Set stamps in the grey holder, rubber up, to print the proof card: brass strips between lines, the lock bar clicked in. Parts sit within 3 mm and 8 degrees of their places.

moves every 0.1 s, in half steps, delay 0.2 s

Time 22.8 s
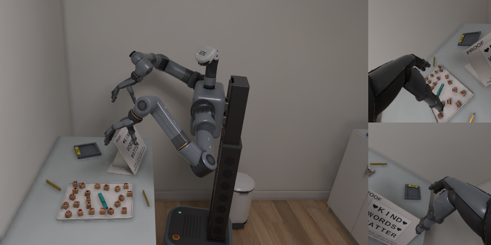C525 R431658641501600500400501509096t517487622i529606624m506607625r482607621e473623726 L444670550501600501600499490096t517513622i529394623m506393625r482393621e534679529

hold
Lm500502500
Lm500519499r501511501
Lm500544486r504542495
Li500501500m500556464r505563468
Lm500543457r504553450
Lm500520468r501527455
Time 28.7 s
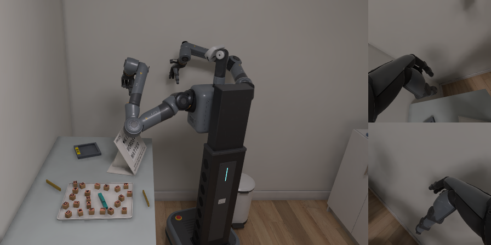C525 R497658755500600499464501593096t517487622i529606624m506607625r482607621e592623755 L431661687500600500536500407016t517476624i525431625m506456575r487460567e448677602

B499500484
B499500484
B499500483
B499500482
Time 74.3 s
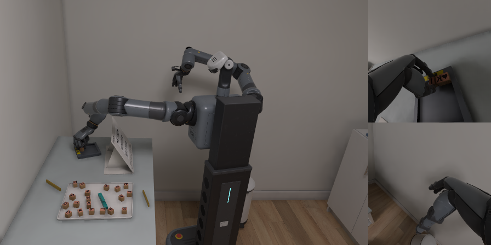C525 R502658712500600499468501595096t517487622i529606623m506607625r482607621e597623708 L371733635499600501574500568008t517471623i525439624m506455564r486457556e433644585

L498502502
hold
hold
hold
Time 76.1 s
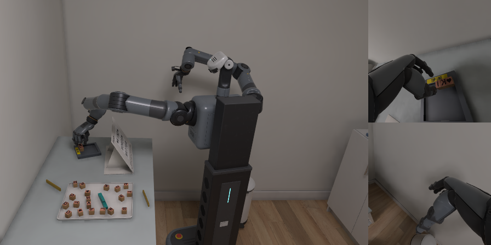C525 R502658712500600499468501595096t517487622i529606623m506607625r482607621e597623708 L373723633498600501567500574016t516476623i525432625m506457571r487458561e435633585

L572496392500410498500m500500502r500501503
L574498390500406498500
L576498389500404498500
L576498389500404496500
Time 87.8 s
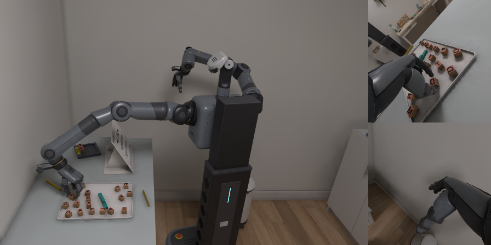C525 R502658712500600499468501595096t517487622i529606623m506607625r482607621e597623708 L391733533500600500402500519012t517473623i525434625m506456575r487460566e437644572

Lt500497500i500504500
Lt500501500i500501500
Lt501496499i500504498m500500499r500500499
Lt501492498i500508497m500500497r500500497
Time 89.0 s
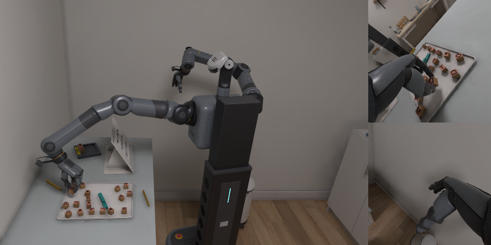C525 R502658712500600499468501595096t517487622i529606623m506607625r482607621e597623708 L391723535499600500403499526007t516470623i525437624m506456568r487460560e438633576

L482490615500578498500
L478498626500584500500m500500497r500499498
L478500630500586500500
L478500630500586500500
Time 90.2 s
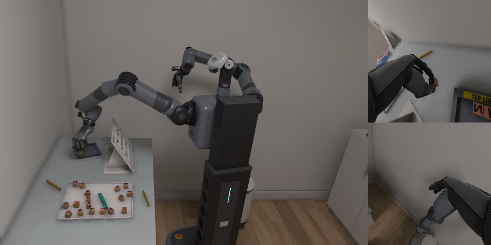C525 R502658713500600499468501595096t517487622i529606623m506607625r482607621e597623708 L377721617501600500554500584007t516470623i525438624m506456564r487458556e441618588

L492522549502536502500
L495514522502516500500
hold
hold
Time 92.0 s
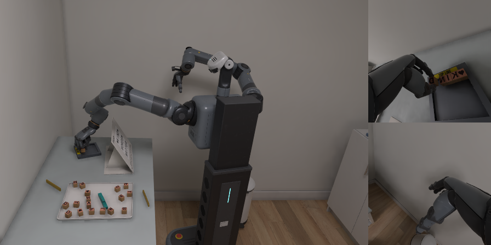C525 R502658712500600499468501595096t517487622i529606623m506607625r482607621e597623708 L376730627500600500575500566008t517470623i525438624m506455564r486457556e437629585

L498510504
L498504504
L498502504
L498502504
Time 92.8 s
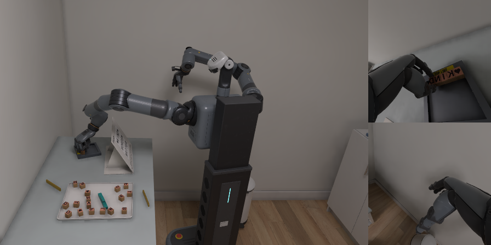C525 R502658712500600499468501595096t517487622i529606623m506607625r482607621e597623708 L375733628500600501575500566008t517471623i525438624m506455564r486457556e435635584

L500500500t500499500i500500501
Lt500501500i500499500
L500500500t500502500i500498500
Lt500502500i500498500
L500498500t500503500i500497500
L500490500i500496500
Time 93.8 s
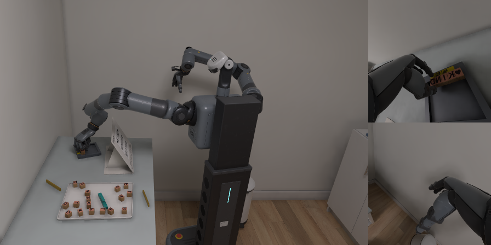C525 R502658712500600499468501595096t517487622i529606623m506607625r482607621e597623708 L375730628500600501575499566015t516475623i525433624m506455565r486458557e437629585

L524464422500468498500m500500505r500501505
L531482393500456498500m500501505r500500503
L536494375500450498500
L541498364500446498500
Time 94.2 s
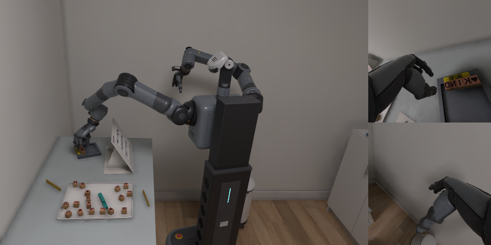C525 R502658713500600499468501595096t517487622i529606623m506607625r482607621e597623708 L379721613500600501559499581016t516476623i526431624m506456573r487460566e444613590

L541498364500444498500r500500501
L541498364498444498500
L541500368498446498500
L541500366498446500500
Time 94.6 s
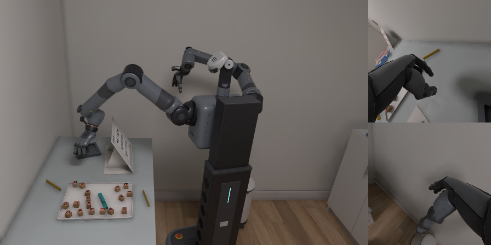C525 R502658712500600499468501595096t517487622i529606623m506607625r482607621e597623708 L387720587500600501526499596016t516476623i526431624m506456575r487460566e450606589

L541500366498446500500
L541498366500446498500
L541498368500446498500
L541498368500446500500
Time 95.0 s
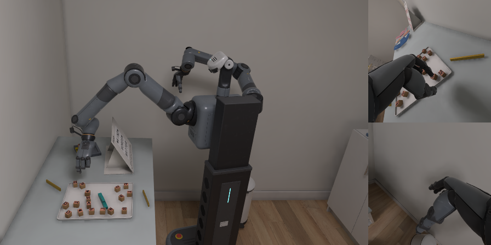C525 R502658712500600499468501595096t517487622i529606623m506607625r482607621e597623708 L395720559500600500486500599016t516476623i526431624m506456575r487460567e451605586

L543502368498446500500
L540508372498446500500
L537516382500452500500
L527522411500464500500
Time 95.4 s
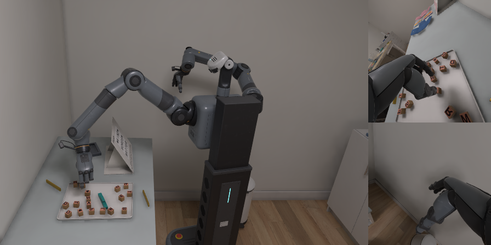C525 R502658712500600499468501595096t517487622i529606623m506607625r482607621e597623708 L405721527500600500444500583016t516476623i526431624m506456575r487460567e447611581

L517520444498478500500
L509512473498488500500
hold
hold
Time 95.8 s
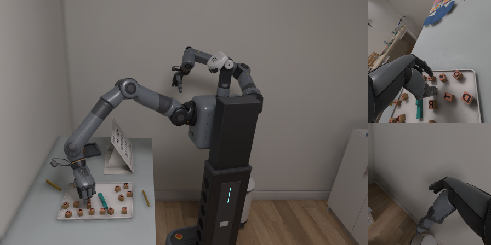C525 R502658712500600499468501595096t517487622i529606623m506607625r482607621e597623708 L409725513500600500429500570016t516476623i526431624m506456575r487460567e443620577

hold
hold
hold
hold
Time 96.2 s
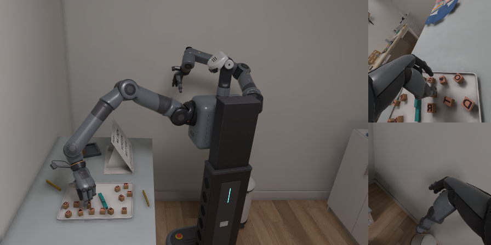C525 R502658712500600499468501595096t517487622i529606623m506607625r482607621e597623708 L409725513500600500428500570016t516476623i526431624m506456575r487460567e443620577

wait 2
L497504496500502500500
L493510489
L492520481500504500500
L493526477500504500500
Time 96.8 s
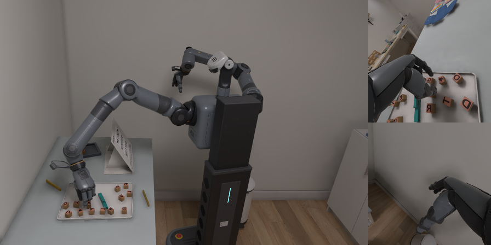C525 R502658712500600499468501595096t517487622i529606623m506607625r482607621e597623708 L409726512500600500429500571016t516476623i526431624m506456575r487460567e442621577

L494528481
L497528490500502502500t501498500i500501500
L500522496t500496500i499507500
L500514500i499508500
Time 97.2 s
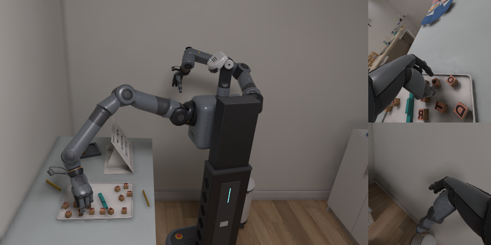C525 R502658712500600499468501595096t517487622i529606623m506607625r482607621e597623708 L407732508500600500431500572015t517475623i525432624m506456575r487460567e440627576

L500506500500500500500t500496500i500503500
L500502500i500503500
Lt501499500
Lt501496499i500506498m500500498r500500498
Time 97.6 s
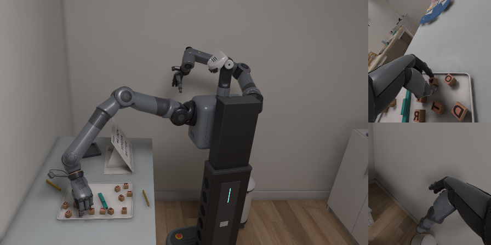C525 R502658712500600499468501595096t517487622i529606623m506607625r482607621e597623708 L407733508500600500431500572009t516472623i525437625m506456575r487460567e440628576

Lt501492498i499509497m500500497r500500497
Lt501491498
L500498500t501490498i499509498m500500497r500500497
L500488500m500500497r500500497
L502474500i499509497m500500497
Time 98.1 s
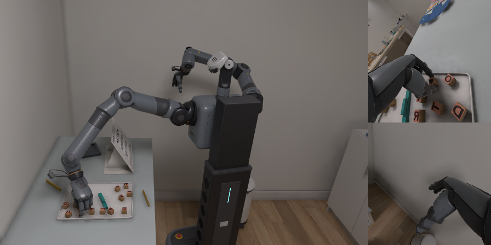C525 R502658712500600499468501595096t517487622i529606623m506607625r482607621e597623708 L407733508500600500431500572007t516471623i525438624m506456572r487460564e440628576

L501452504500502500500m500500497r500500497
L497438512500504500500
L491444539500514500500m500500497r500500497
L481462570500528500500
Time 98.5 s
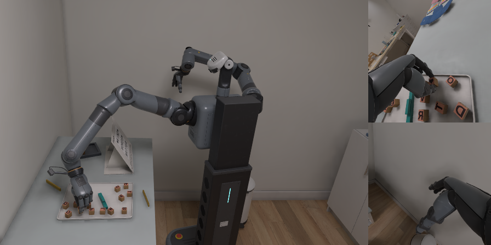C525 R502658712500600499468501595096t517487622i529606623m506607625r482607621e597623708 L407726508500600500432500573007t515471623i525439624m506456568r487460561e442622577

L471480601500540500500m500500497r500499498
L467494623500548498500
L465500635500552498500
L465500637500554500500m500499499r500499499
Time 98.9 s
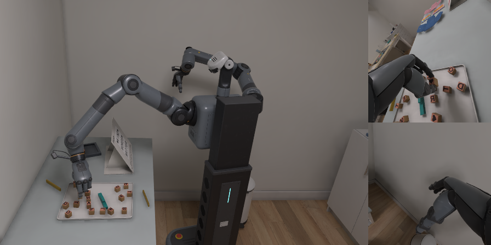C525 R502658712500600499468501595096t517487622i529606623m506607625r482607621e597623708 L403719526500600500450500587007t515471623i525439624m506456565r487459558e448610582

L463500634500554500500
L465500633500552500500
L465502635500552500500
L463500635500552500500
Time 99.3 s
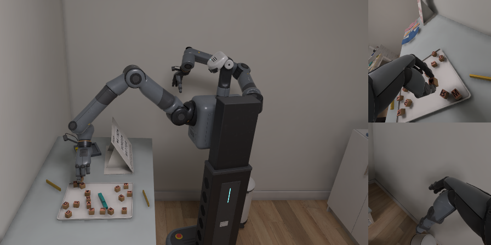C525 R502658712500600499468501595096t517487622i529606623m506607625r482607621e597623708 L395719555500600500488500599008t515471623i525439624m506455564r487458557e451605588

L463500635502552500500
L465500635502554500500
L465502635500554500500t503491497r500499499
L465502633500552500500
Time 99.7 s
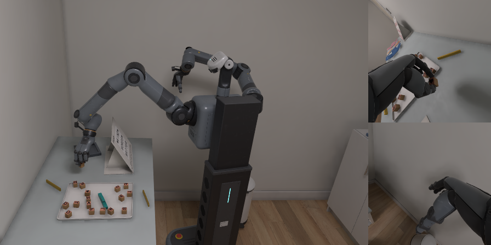C525 R502658712500600499468501595096t517487622i529606623m506607625r482607621e597623708 L386719587500600500532500595008t515471623i525439624m506455564r487458557e450605591

L466510629500550500500
L469518619500546500500e463554487
L477524592502536500500
L485524559502524500500
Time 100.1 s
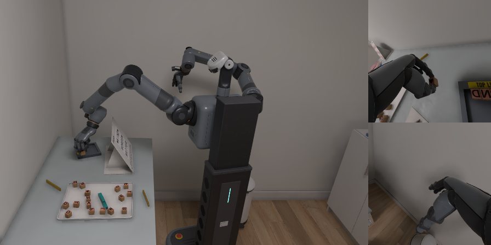C525 R502658713500600499468501595096t517487622i529606623m506607625r482607621e597623708 L380721612501600499561500579008t516471623i525439624m506455564r486457556e444613590

L493514525
hold
L502500500
hold
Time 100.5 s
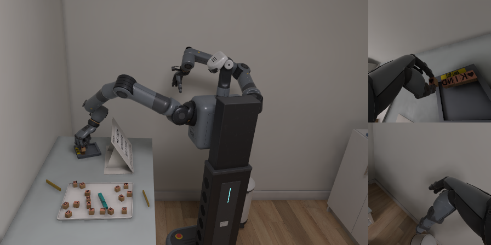C525 R502658712500600499468501595096t517487622i529606623m506607625r482607621e597623708 L377725623501600500572500569008t516471623i525439624m506455564r486457556e440620588

L502502500500502502500
L502506500501504504500
L502512500505506507500
L502518496509504509500
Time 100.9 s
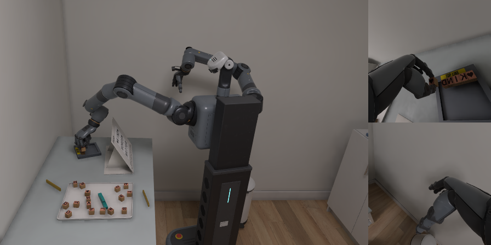C525 R502658712500600499468501595096t517487622i529606623m506607625r482607621e597623708 L377725623500600500573501568008t516471623i525439624m506455564r486457556e440619589

L505520495513502508500
L502514496513500506500
L502510496509500505500
L500508502506500503500
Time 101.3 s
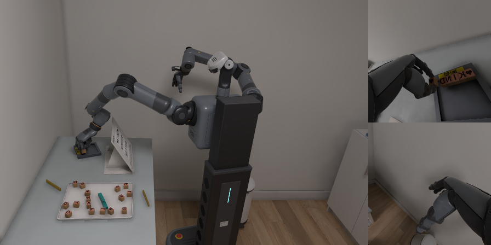C525 R502658712500600499468501595096t517487622i529606623m506607625r482607621e597623708 L378729622494599508574499567008t516471623i525439624m506455564r486457556e441618589

L497504506
L497502508
L497502506
L498502502498500500500
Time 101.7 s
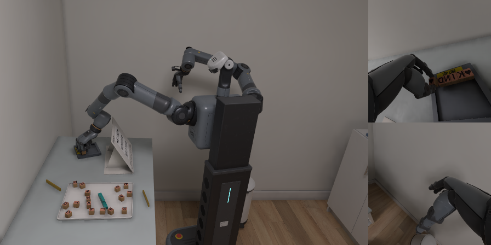C525 R502658712500600499468501595096t517487622i529606623m506607625r482607621e597623708 L377730623493599511574498567008t516471623i525439624m506455564r486457556e441619589

L498504502496500500500
L498506502494500497500
L498510502493500495500
L498510504491500495500
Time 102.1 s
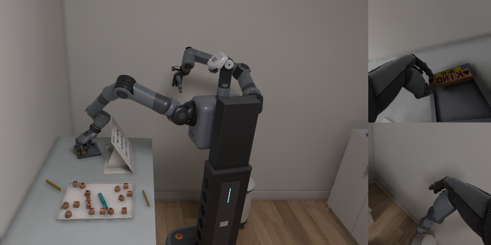C525 R502658712500600499468501595096t517487622i529606623m506607625r482607621e597623708 L377731624493599509574499567008t516471623i525439624m506455564r486457556e439621588

L498510502488500497500
L498508502492500497500
L500504502494500497500
hold
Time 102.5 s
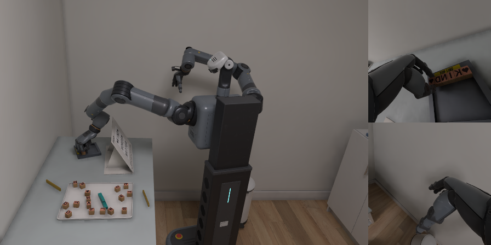C525 R502658712500600499468501595096t517487622i529606623m506607625r482607621e597623708 L376733624497600502574501567008t516471623i525439624m506455564r486457556e437628585

L500500500
hold
hold
Lt502493499i499507498
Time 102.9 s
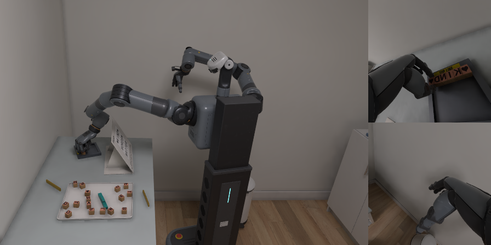C525 R502658712500600499468501595096t517487622i529606623m506607625r482607621e597623708 L376733624498600500574502567008t516471623i525439624m506455564r486457556e437629585

L500498500t501498500i500502500
Lt500501500i500499500
Lt500501500i500499500
Lt500502500i500498500
L500498500t500502500i500498500
L500492500t500503500i500497500
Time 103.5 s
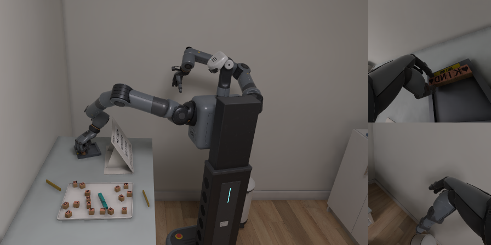C525 R502658712500600499468501595096t517487622i529606623m506607625r482607621e597623708 L376733624498600500575502567011t516473623i525437625m506455564r486457556e437629585

L500480500i500496500m500501503r500501503
L500460496500498500500t501501500m500500506r500501505
L501446488t501497500i500502500m500501511r500502510
L503450460500490498500t501498500i500502500m500500508
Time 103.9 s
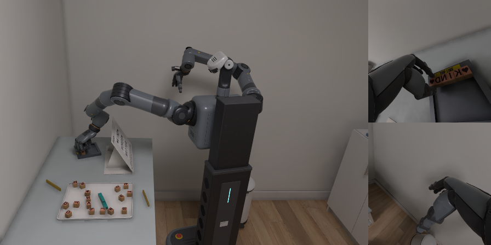C525 R502658712500600499468501595096t517487622i529606623m506607625r482607621e597623708 L376730624498600500574502567015t516476623i525433625m506456565r487458557e438624587

L501462428500482498500t501494500i500506499m500500503r500501504
L499480395500476498500t500497500i500502500m500500502r500500502
L498494373500470498500i500502500m500500501
L499502363500468498500t500501501i500499501
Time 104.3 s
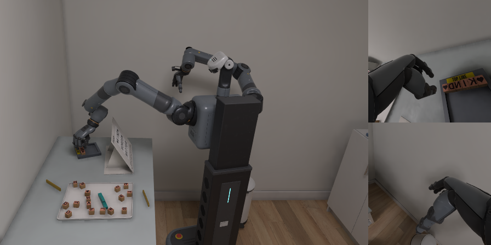C525 R502658713500600499468501595096t517487622i529606623m506607625r482607621e597623708 L376721610498600500566501575008t517471623i525437624m506456574r487460566e445611590

L499502363500468498500t500499500i500501500
L499500363500468498500t501495499i500506498m500500498r500500498
L499500365500468500500t500499500i500499500m500500501r500501500
L500510367500470500500i500498500m500500501
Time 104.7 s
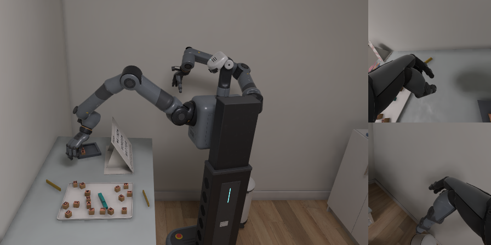C525 R502658712500600499468501595096t517487622i529606623m506607625r482607621e597623708 L376721584499600500549500587008t517471623i525437625m506456575r487459567e448608588

L501520377500472498500m500500501r500500501
L499524409500478498500
L499522441498486500500t500501500
L499512472
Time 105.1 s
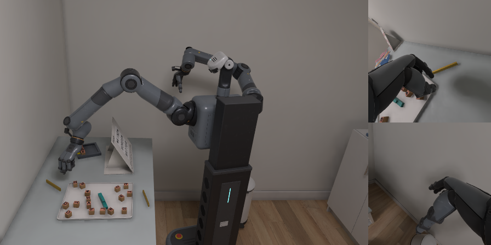C525 R502658712500600499468501595096t517487622i529606623m506607625r482607621e597623708 L376724557500600501529499596007t517470623i525437624m506456575r487460567e445613584

L501504494
hold
L502500500
L500500498500498500500
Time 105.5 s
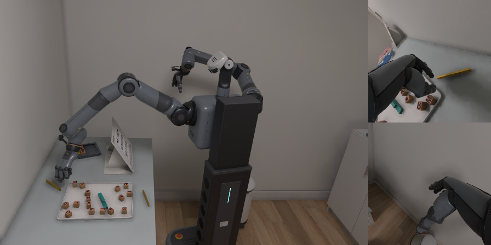C525 R502658712500600499468501595096t517487622i529606623m506607625r482607621e597623708 L376726552500600500525500597008t517471623i525437624m506456575r487460567e444615583

L494502499
L486504502
L473508503
L462512501500498500500
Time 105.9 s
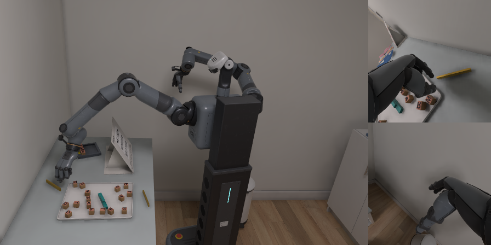C525 R502658712500600499468501595096t517487622i529606623m506607625r482607621e597623708 L374727552500600500524500597008t517471623i525437624m506456575r487460567e444616583

L453516502
L453516502500498500500
L464516502
L473520503
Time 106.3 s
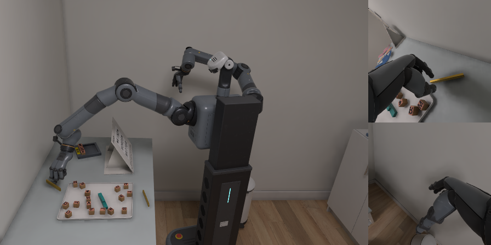C525 R502658712500600499468501595096t517487622i529606623m506607625r482607621e597623708 L366729552501600500523500597008t517471623i525437624m506456575r487460567e440624581

L488522501500500502500
L496524500
L500520500
L500514500t500497500i500501500
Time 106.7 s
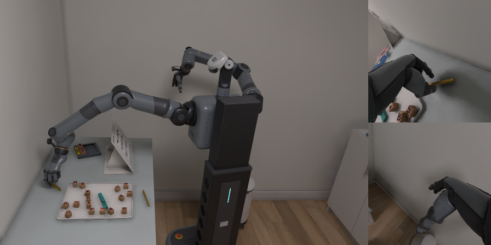C525 R502658712500600499468501595096t517487622i529606623m506607625r482607621e597623708 L362734552500600500522500597008t517471623i525437624m506456575r487460567e437631580

L500508500t500495500i500503500
hold
Lt500496500i500503500
Lt500496500i500504500
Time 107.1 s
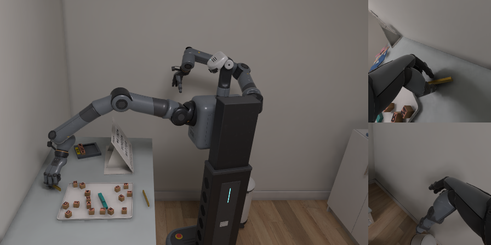C525 R502658712500600499468501595096t517487622i529606623m506607625r482607621e597623708 L362737552500600500522500597004t517468623i525438625m506456575r487460567e437632580

L500500500t500496500
Lt500496500i500504500
Lt500496500i500504500
Lt500501500i500504500
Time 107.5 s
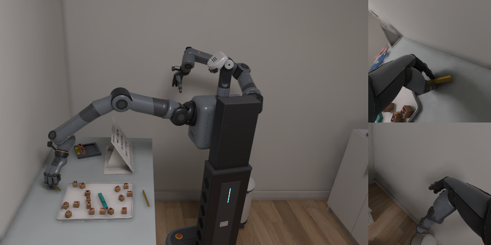C525 R502658712500600499468501595096t517487622i529606623m506607625r482607621e597623708 L362737552500600500522500597000t517464624i524442625m506456575r487460567e437633580

Lt501498499i500502499
Lt501493498i500505498m500500497r500500498
Lt501490497r500500497
L500498500i500505498m500500497
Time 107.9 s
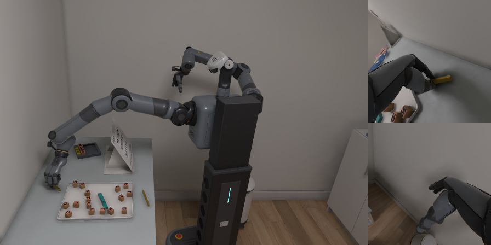C525 R502658712500600499468501595096t517487622i529606623m506607625r482607621e597623708 L362737552500600500522500597000t517463623i524445624m506456574r487460566e437633580

L502490500i499506498m500500497r500500497
L502478500m500500497r500500497
L502456502t502494498m500500497
L503438506m500500497r500500497
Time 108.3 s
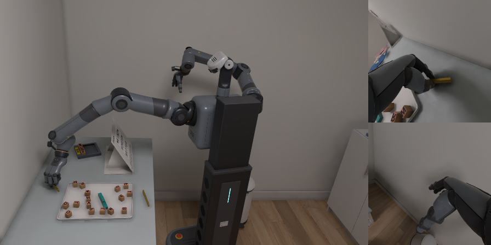C525 R502658712500600499468501595096t517487622i529606623m506607625r482607621e597623708 L362735552500600500522500597000t516461623i524444625m506456571r487460563e437631580

L506440531500504500500
L514454564500508500500i499507497m500500497r500500497
L520474597500514500500
L525488622500518500500m500500497r500499498
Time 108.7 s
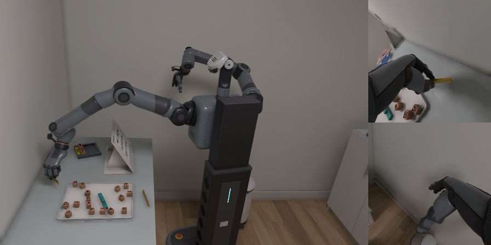C525 R502658712500600499468501595096t517487622i529606623m506607625r482607621e597623708 L363723559500600500525500597000t516461623i524444625m506456567r487460559e441621582

L528496634500518498500
L527496636500518500500
L530496635500518500500t502493498m500499499r500499499
L530498635500520500500
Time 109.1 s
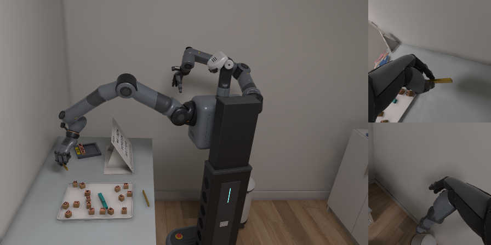C525 R502658713500600499468501595096t517487622i529606623m506607625r482607621e597623708 L369722587500600500538500593000t516461623i524445624m506456564r487459557e443617585

L530498635500520500500
L528498634502518500500
L528504632502518500500
L525514624500518500500
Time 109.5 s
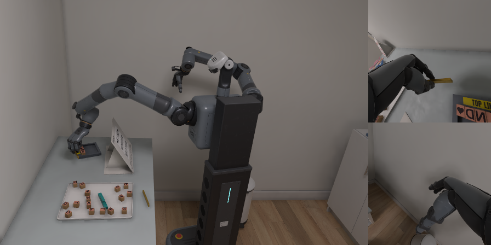C525 R502658712500600499468501595096t517487622i529606623m506607625r482607621e597623708 L375721616499600500551500586000t516461623i524445624m506455564r487458557e439622586

L518520597500512500500
L512522566502508500500
L510516533
L505506511
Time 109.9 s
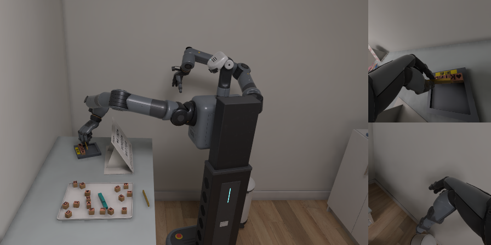C525 R502658713500600499468501595096t517487622i529606623m506607625r482607621e597623708 L379724636500600500558500581000t516461623i524445624m506455564r487458557e433641585

hold
hold
hold
hold
